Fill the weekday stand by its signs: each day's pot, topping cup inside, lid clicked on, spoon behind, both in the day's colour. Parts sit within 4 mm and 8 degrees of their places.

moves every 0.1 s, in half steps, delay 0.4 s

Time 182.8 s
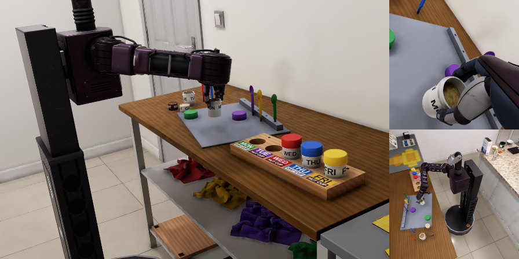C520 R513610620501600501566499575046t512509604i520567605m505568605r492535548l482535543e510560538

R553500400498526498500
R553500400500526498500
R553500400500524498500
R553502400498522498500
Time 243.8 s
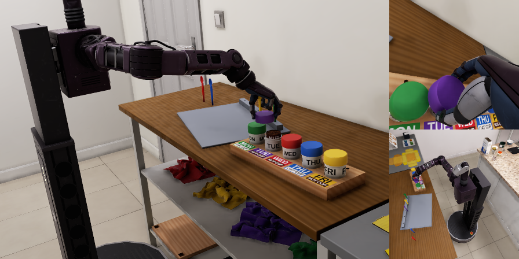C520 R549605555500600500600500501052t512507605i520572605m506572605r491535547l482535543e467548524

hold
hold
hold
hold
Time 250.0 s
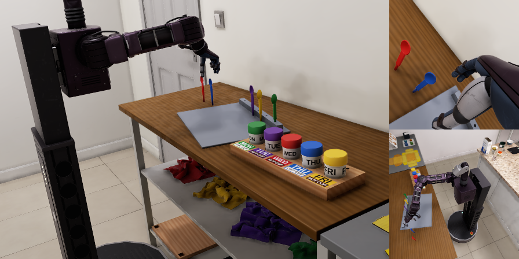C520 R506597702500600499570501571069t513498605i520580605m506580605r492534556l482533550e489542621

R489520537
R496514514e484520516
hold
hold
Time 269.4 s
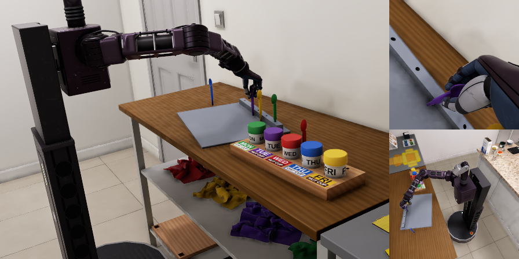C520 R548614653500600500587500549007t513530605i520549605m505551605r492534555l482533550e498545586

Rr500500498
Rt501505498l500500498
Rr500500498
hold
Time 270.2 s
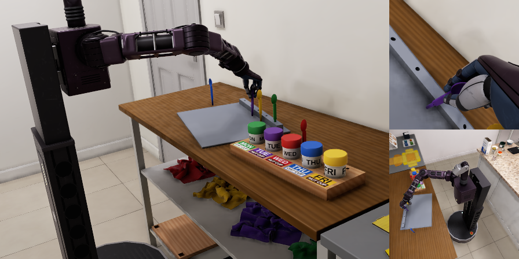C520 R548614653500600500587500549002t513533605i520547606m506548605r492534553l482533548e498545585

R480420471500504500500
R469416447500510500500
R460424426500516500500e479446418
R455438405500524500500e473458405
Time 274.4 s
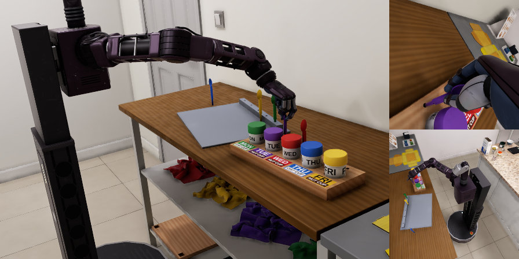C520 R563607558499600494582497443002t512532605i520546605m506548605r492534552l482533548e486542544

R498512502
R498512500
R498510502
R498510502
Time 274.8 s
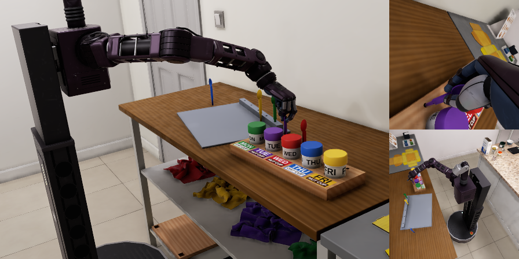C520 R563608558499600494582497443002t512532605i520546605m506548605r492534552l482533548e486543545

R498510502
R498512502
R498510502
R498510502
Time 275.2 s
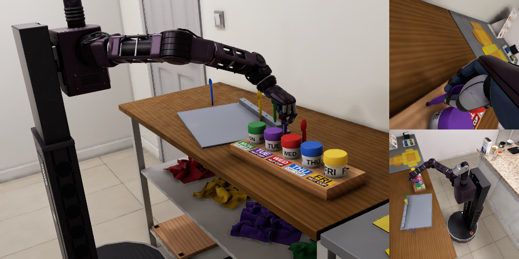C520 R563611558499600494582497443002t512532605i520546605m506548605r492534552l482533548e486544545

R498510502
hold
hold
hold
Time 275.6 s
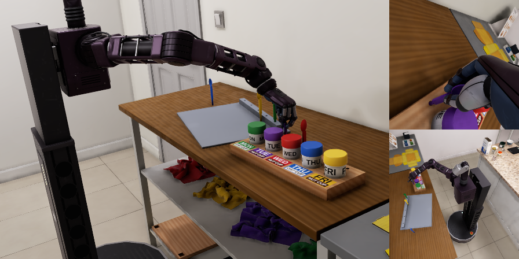C520 R563613558499600494582497443002t512532605i520546605m506548605r492534552l482533548e487545546

Ri500498499
Rt501501500i500499500
Rt500499500i500501500m500501500
Rt500497500i500503500m500503500
Rt500495500i500505500m500506500
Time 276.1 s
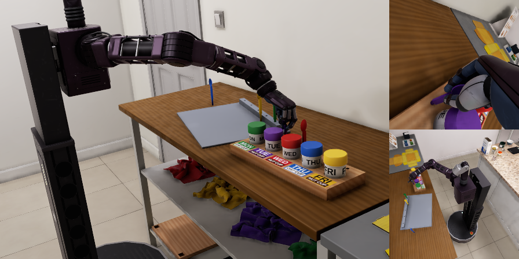C520 R563614558499600494582497443002t512532605i520546605m506548605r492534552l482533548e487545546

Rt500487500i500512500m500512500r500500501l500500501
Rm500509500r500500502
Rr500499502l500500501
Rr500500502l500500501
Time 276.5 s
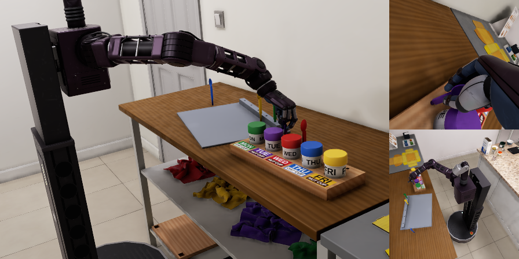C520 R563614558499600494582497443008t512529605i520549605m506551605r492534552l482533548e487545546

Ri500501500l500500501
Rr500500501
hold
hold
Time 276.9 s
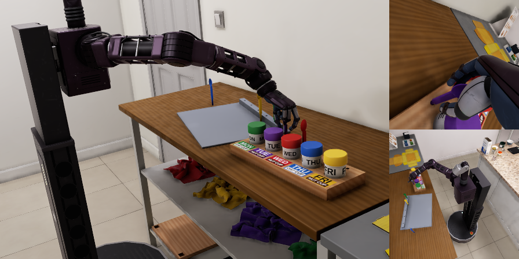C520 R563614558499600494582497443029t512518605i520560605m506560605r492534554l482533549e487545546

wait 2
R498490500
R498478500
R494466497
R491462495
R491472495
hold
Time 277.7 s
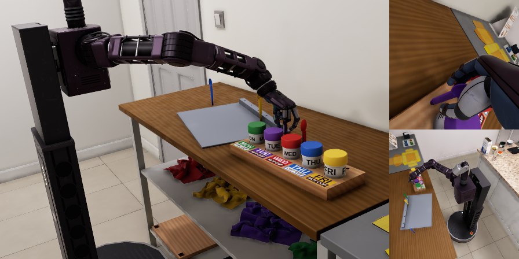C520 R563613558499600494582497443030t512518605i520560605m506560605r492534555l482533550e487545546

hold
hold
hold
R498478500t501496500i500504500m500504500
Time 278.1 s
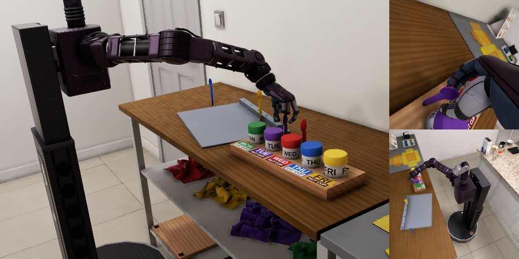C520 R562607557499600494582497443030t512518605i520560605m506560605r492534555l482533550e485543543

R497456504t501490500i500510500m500510500
R499438522t500491500
R500436544
R500448573500502500500
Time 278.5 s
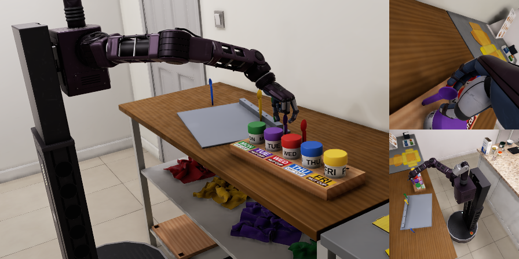C520 R562607557499600494582497443030t512518605i520560605m506560605r492534555l482533550e485543543

R501466595502504498500
R501484605504504499500
R501492609504504501500
R501496607504504501500e532486575
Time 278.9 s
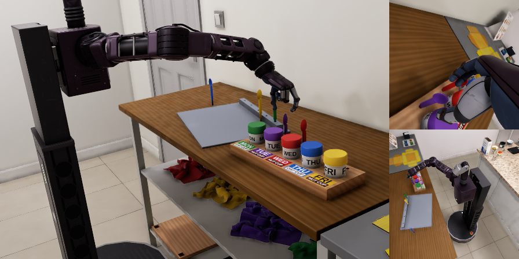C520 R562596562499600494582497443048t512509605i520570605m506570605r492534555l482533550e486539545

R501498609504506499500e529480583
R501500607504506499500e524486584
R499502605504504499500e520490586
R498506597504502501500e514494583
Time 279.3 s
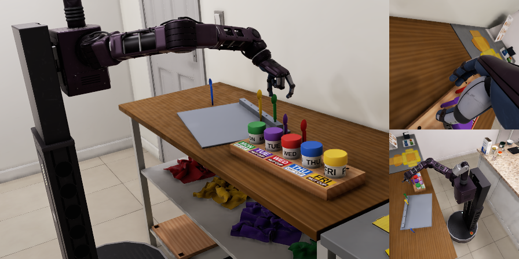C520 R563593582499600496580498440049t512508605i520570605m506570605r492534555l482533550e492536558

R500508583e510500574
R500516557
R498520530
R496516512
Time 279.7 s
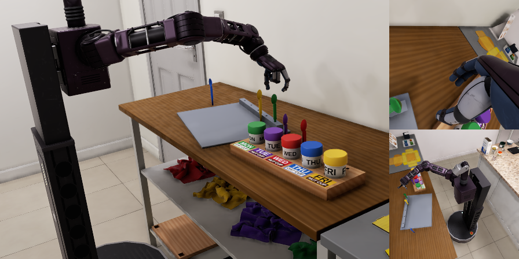C520 R563594603500600499578499438049t512508605i520570605m506570605r492534555l482533550e496534575

R497504504500500498500
hold
hold
R498516500t500505500i500495500m500495500
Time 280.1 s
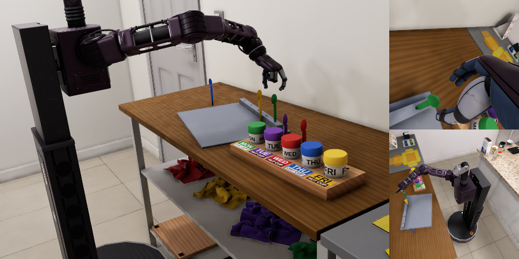C520 R564597614499600500578500438049t512508605i520570605m506570605r492534555l482533550e497535583

R500534500
R500544500i500495500m500495500
R498540500t500504500i500495500m500495500
R496534499t500504500i500495500m500495500
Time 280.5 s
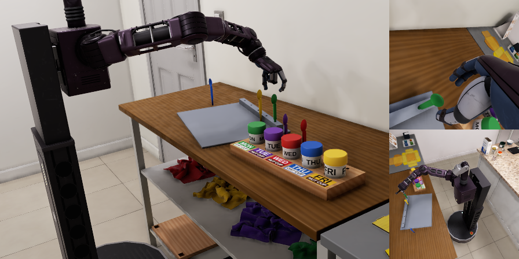C520 R564598614500600500578500438049t512508605i520570605m506570605r492534555l482533550e497536583

R496530501t500504500i500495500m500495500
R498528502t500505500i500495500m500495500
R498526502t500505500i500495500m500495500
R498524502t500505500i500495500m500495500
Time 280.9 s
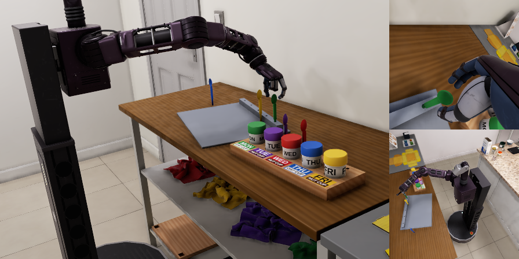C520 R564606614500600500578500438036t512514605i520563605m506563605r492534555l482533550e498541584

R498518500t500506500i500495500m500495500
R498510500t500506500i500494500m500495500
Rt500506500i500494500m500495500
Rt500506500i500494500m500495500
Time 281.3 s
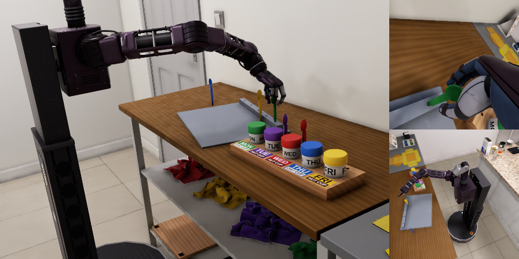C520 R564612614500600500578500438024t513519605i520557605m506557605r492534555l482533550e498544585

Rt500506500i500494500m500495500
Rt500506500i500494500m500494500
Rt500506500i500495500m500494500
Rt500506499m500497499
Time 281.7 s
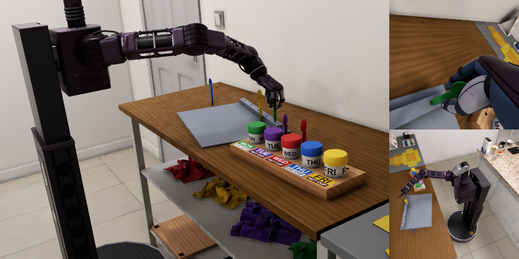C520 R564614614500600500578500438009t513527605i520549606m506550605r492534555l482533550e498545586

Rt500505498i499498499r500500499
Rr500500498l500500499
Rm499498498l500500498
hold
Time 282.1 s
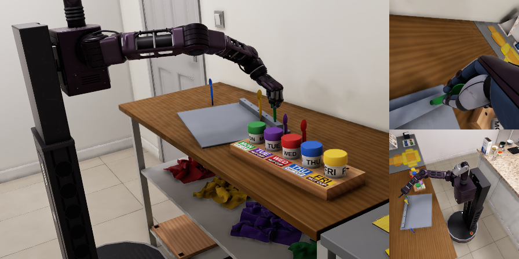C520 R564614614500600500578500438001t513531606i521544606m506545606r492534555l482533550e498545586

hold
hold
R496492501
R496484501
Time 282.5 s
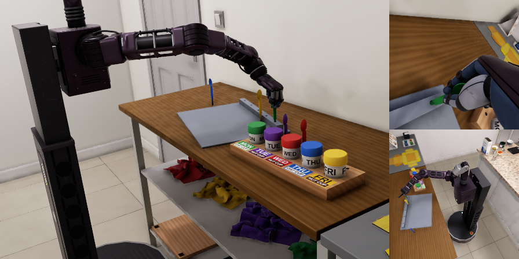C520 R564614614500600500578500438000t513532605i520543605m505546605r492534553l482533548e498545586

R498466500
R497452495
R488444470
R476450438500498500500
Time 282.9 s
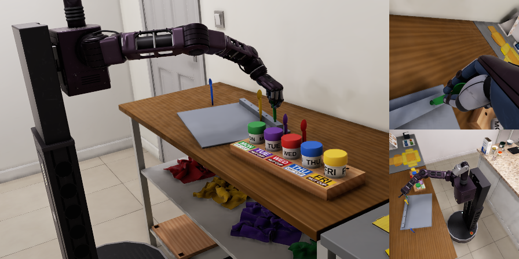C520 R564613614500600500578500438000t513532605i520543605m505546605r492534553l482533548e498544585

R471466409500496500500t499503499r500501499
R466482396502494500500
R465494392502494500500
R465500394500494502500
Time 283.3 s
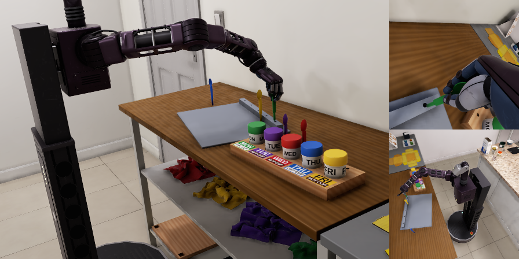C520 R563604610500600500578500438000t513532605i520543605m505546605r492534553l482533548e497538577

R467504402500494502500
R473510417
R480518445500498500500
R488522470
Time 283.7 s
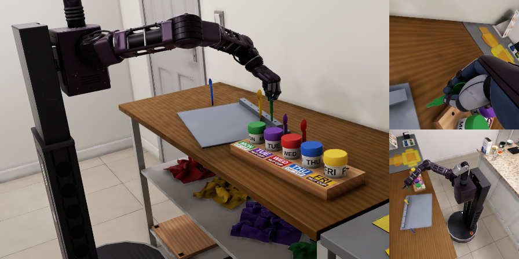C520 R557601590501600501581500441000t512532605i520543605m505546605r492535552l482533548e490536555

R495518489
R498510498
hold
hold
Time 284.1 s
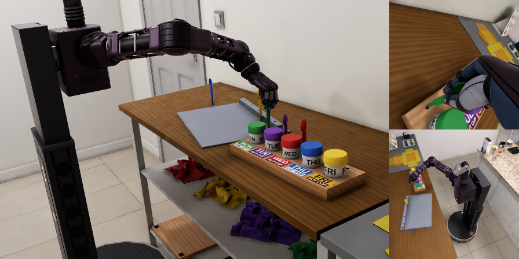C520 R552604575500600501582501443000t512532605i520543605m505546605r492535552l482533548e485538544

hold
R499500504498500500500
R501500508496500499500
R501502510494500499500
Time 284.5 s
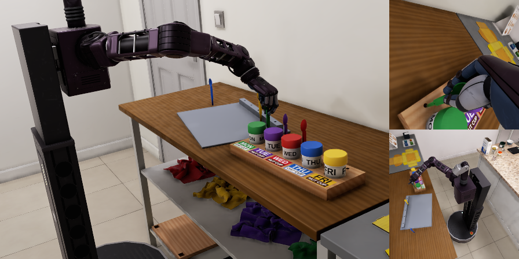C520 R552606574500600501582501443000t512532605i520543605m505546605r492535552l482533548e485539544

R499502506
R498504502
R498504500
R498506502
R498508502
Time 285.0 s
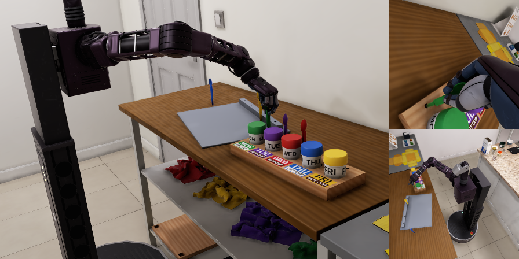C520 R553607575500600498582499443000t512532605i520543605m505546605r492535552l482533548e486539546

R498510502
R498510502
R498510502
R498510502
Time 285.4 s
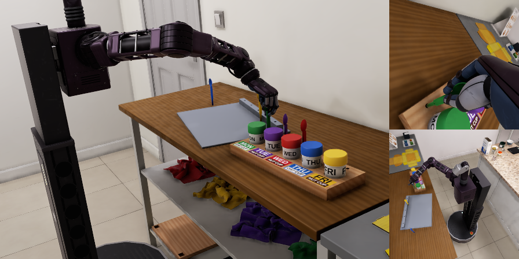C520 R553608575500600498582499443000t512532605i520543605m505546605r492535552l482533548e487539546

R498510502
R498512502
R498512500
R498512500
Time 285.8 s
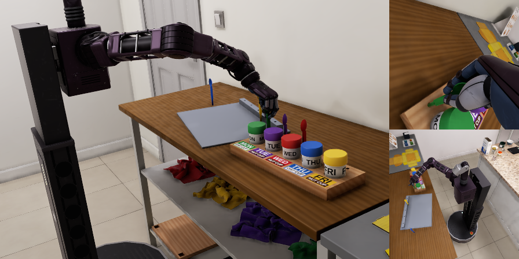C520 R553610575500600498582499443000t512532605i520543605m505546605r492535552l482533548e487540547

R498510502
R498506502
hold
hold
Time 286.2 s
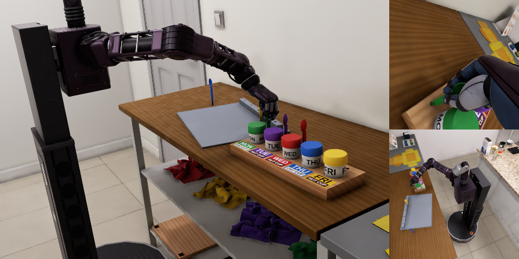C520 R553613575500600498582499443000t512532605i520543605m505546605r492535552l482533548e487541547

Rt499502499
Rt500501500i500499500m500499500
Rt500499500i500501500m500501500
Rt500497500i500503500m500503500
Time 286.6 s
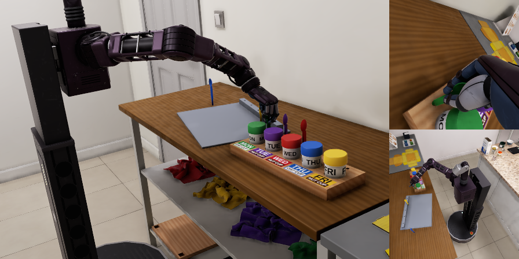C520 R553614575500600498582499443000t512532605i520543605m505546605r492535552l482533548e488541548

Rt500495500i500506500m500505500
Rt500486500i500518500m500515500r500500501l500500501
Rt500488500i500515500m500512500r500500502
Rl500500501
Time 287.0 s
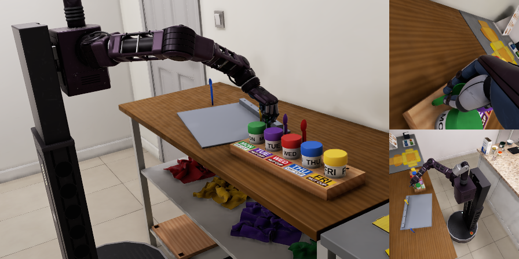C520 R553614575500600498582499443004t512530605i520545605m505548605r492535552l482533548e488541548

Rl500500501
Rr500499501
Rr500499501l501500501
hold
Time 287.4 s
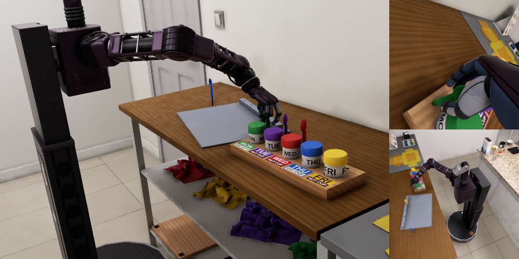C520 R553614575500600498582499443029t512518605i520560605m505561605r492535554l482533549e488541548

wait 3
R498490502
R498478502
R494466497
R491464493
R491472493
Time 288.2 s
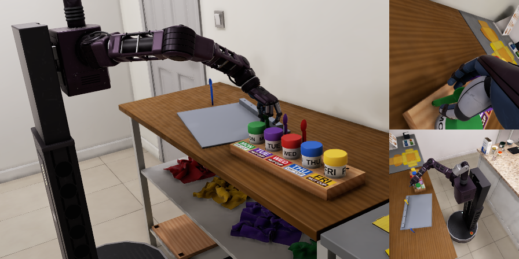C520 R553614575500600498582499443031t512517605i520561605m505561605r492534555l482533550e487541547

hold
hold
hold
hold
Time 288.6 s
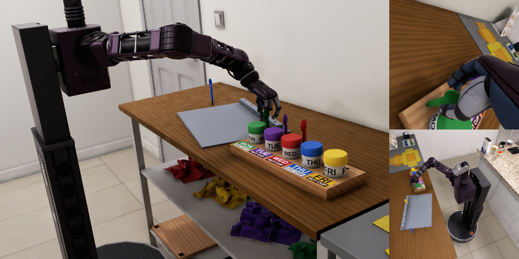C520 R552608574500600498582499443031t512517605i520561605m505561605r492534555l482533550e486539545

R498468502
R498442500
R495444491
R490472482
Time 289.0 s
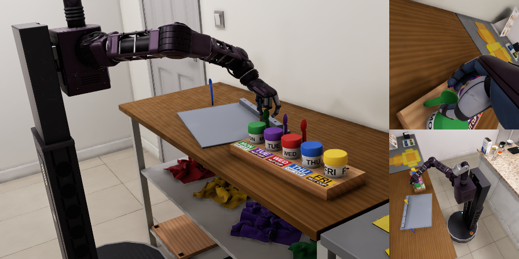C520 R552607574500600498582499443031t512517605i520561605m505561605r492534555l482533550e485539544

R487494476
R489508476
R492524485
R495536495
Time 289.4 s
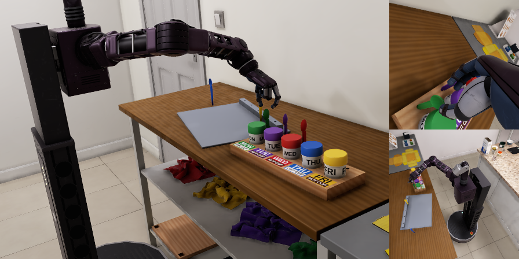C520 R551599572500600498582499443031t512517605i520561605m505561605r492534555l482533550e483537541

R498538502
R500532502
R504518503
R509506505
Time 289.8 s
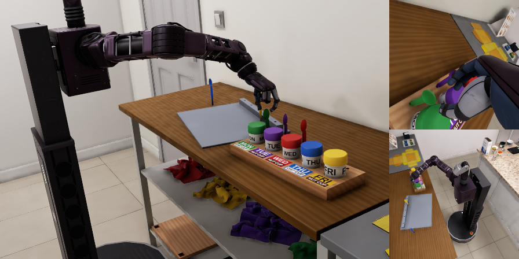C520 R550603569500600498582499443031t512517605i520561605m505561605r492534555l482533550e482539539

R511498506
R507498505
R504498503
hold
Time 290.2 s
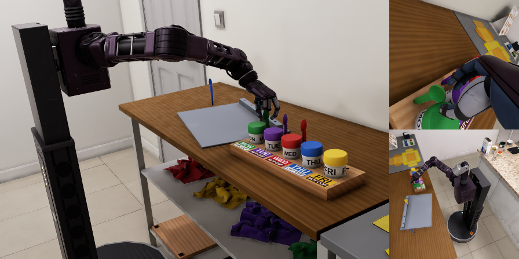C520 R551608569500600498582499443031t512517605i520561605m505561605r492534555l482533550e483540541

R500498502
hold
R496494501
R494484499
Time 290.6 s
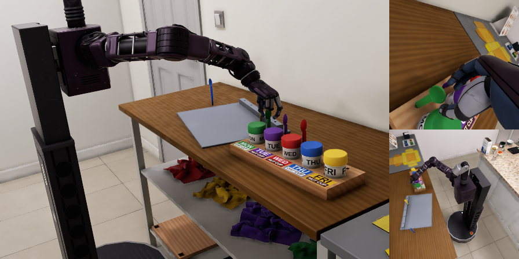C520 R552607570500600498582499443031t512517605i520561605m505561605r492534555l482533550e484540542

R494464499
R495450503
R497458518
R497476532
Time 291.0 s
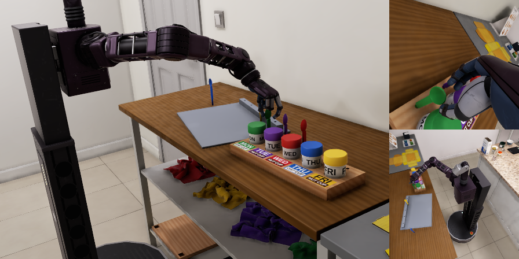C520 R552606570500600498582499443031t512517605i520561605m505561605r492534555l482533550e484540542

R498490528
hold
hold
hold
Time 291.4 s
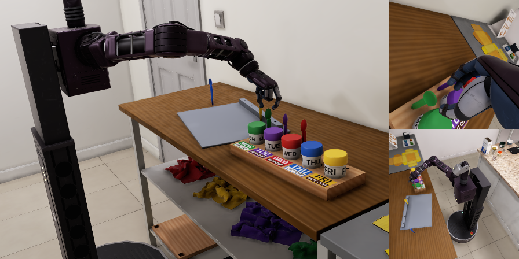C520 R552599572500600498582499443031t512517605i520561605m505561605r492534555l482533550e483538542

hold
R494486515500498500500t501495500i500506500m500506500
R489474533500496500500t501492500i500509500m500508500
R479474564500490500500m500507500
